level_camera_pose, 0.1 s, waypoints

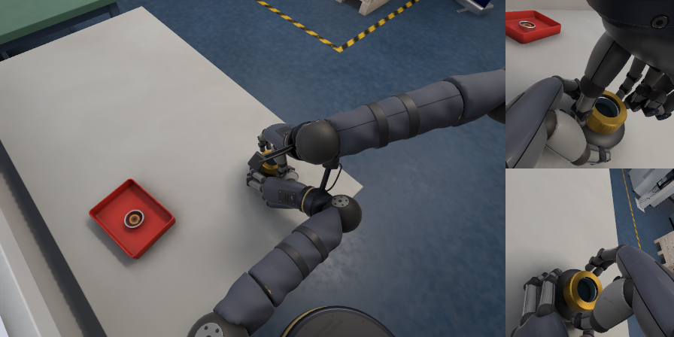R 63 547 352, 0 100 0, -39 0 92, 65, tips 15 7 124, 24 87 125, 6 87 125, -10 41 60, -22 40 55. L 64 586 342, -8 59 80, 99 0 10, 78, tips 15 -1 124, 24 -95 125, 6 -94 125, -10 -43 56, -22 -42 51. Camera 1458, 2 86 51, 100 -3 0
R516637338500600500461500592065t500500500i500500500m500500500r500500500l500500500 L516646336492559580599500510078t500500500i500500500m500500500r500500500l500500500

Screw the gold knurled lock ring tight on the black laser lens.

R516637338500600500415500552056t500504500i500495500m500495500r500500505l501499504 L516646336492559580599500510064t501454492i499525499m499521497r499500500l501501501
